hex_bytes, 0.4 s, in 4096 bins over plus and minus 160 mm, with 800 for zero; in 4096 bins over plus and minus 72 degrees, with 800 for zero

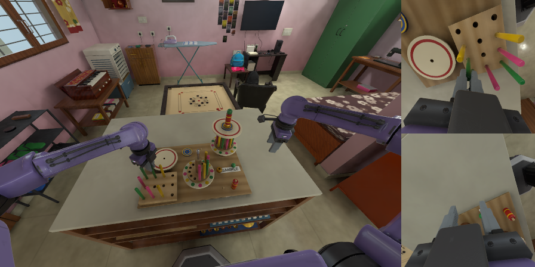R 332 478 407, 0 100 0, -20 0 -98, 48. L -227 529 325, 0 100 0, -39 0 -92, 11. Base. Camera 660, 0 70 71, 100 0 0

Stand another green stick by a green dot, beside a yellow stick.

8008008008008008007E085D7394D9800800800FFF800800800
